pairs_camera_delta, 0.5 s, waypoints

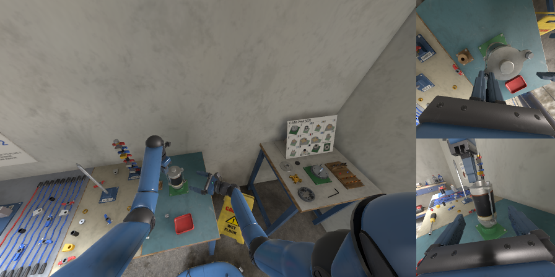R -75 243 859, -94 -17 30, 33 -66 67, 94. L -244 181 835, 0 71 70, 87 34 -34, 9. Base. Camera 939, 0 -71 -70

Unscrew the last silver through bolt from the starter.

R: position x=+0 y=+0 z=+0 | L: position x=+0 y=-2 z=-3 rotation rx=+0.0 ry=-11.9 rz=-11.8 grip=-9 | base forward=+0 left=+0 turn_left=+0.0
